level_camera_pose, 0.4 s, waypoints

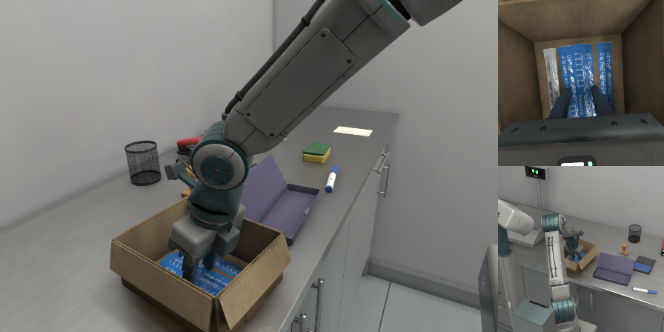R -90 367 426, -25 95 18, 59 0 81, 36. Camera 392, -1 40 92, 100 3 0
R478592356475595518559500581036

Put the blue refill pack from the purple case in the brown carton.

R486563353
